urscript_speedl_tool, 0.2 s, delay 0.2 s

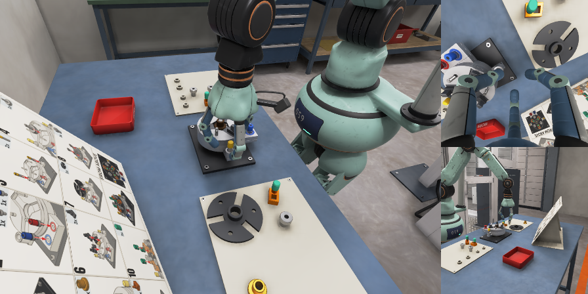R 33 346 383, 0 100 -1, -68 -1 -73, 42, tips 0 -29 147, 25 15 147, -25 15 147. Base. Camera 453, 3 68 73, 100 -4 0

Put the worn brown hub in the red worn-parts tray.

speedl(in_tool([-0.166, -0.132, 0.015, 0.00, 0.00, 0.00]), a=5)
rq_move(178)
set_thumb([0.000, 0.000, 0.000])
set_index([0.000, 0.000, 0.000])
set_middle([0.000, 0.000, 0.000])
set_base([0.000, 0.000, 0.00])
